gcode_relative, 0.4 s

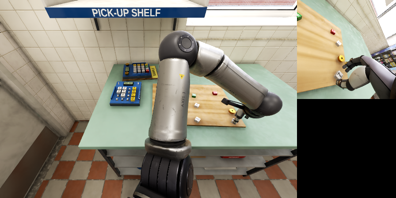R -158 -509 40, 0 0 -100, -38 -93 0, 31, tips 13 18 105, 20 62 106, 5 61 105, -9 34 56. Base. Head -67 45. Camera 81 -77 459, 28 -65 -70, -92 -39 0

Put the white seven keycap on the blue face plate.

G91 G1 X0.0 Y0.4 Z-4.7 A0.0 B0.0 C0.0 S30.9
